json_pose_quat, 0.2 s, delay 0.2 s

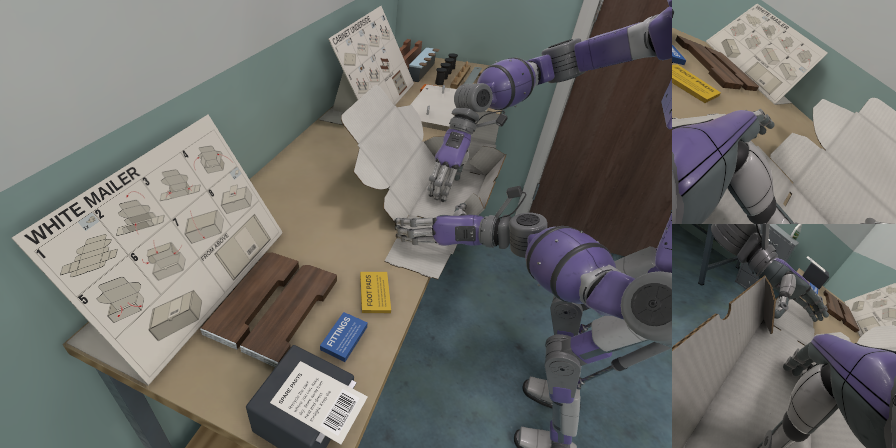R 464 -12 816, 1 1 -100, 12 99 1, 94, tips 15 -7 124, 21 101 126, 4 102 125, -12 101 122. L 474 155 841, 69 -64 -34, -68 -73 0, 96, tips 15 35 107, 21 -129 107, 4 -130 108, -13 -131 104. Base. Camera 317 951 1455, 34 -69 -63, -90 -44 -1
{"right": {"position": [0.464, -0.012, 0.816], "rotation": [0.003, 0.060, 0.998, 0.005], "gripper": 0.094, "thumb": [0.015, -0.007, 0.124], "index": [0.021, 0.101, 0.126], "middle": [0.004, 0.102, 0.125], "ring": [-0.012, 0.101, 0.122]}, "left": {"position": [0.474, 0.155, 0.841], "rotation": [0.211, 0.762, -0.300, 0.534], "gripper": 0.096, "thumb": [0.015, 0.035, 0.107], "index": [0.021, -0.129, 0.107], "middle": [0.004, -0.130, 0.108], "ring": [-0.013, -0.131, 0.104]}, "base": [0.000, 0.000, 0.000]}

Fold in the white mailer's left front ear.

{"right": {"position": [0.463, -0.013, 0.810], "rotation": [-0.002, 0.059, 0.998, -0.007], "gripper": 0.096, "thumb": [0.015, -0.008, 0.124], "index": [0.021, 0.100, 0.125], "middle": [0.003, 0.105, 0.126]}, "left": {"position": [0.451, 0.143, 0.839], "rotation": [0.199, 0.768, -0.283, 0.538], "thumb": [0.015, 0.036, 0.106], "index": [0.021, -0.130, 0.106]}}
